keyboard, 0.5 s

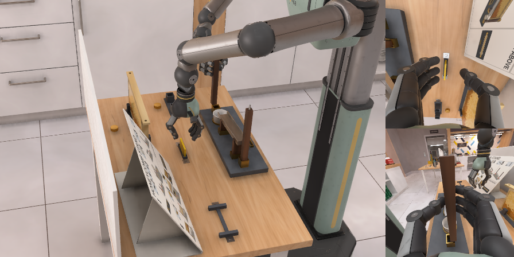R 120 1045 1830, 21 7 -97, -98 -1 -21, 14, tips 0 -16 144, 23 16 146, 0 16 146, -23 16 146. L 8 1133 1527, 0 100 0, -97 0 -26, 40, tips 0 30 145, 23 -28 146, 0 -28 146, -23 -28 146. Base. Camera 1266, 2 59 81, 100 -3 0

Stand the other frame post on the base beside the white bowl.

R> d10 s2 x14
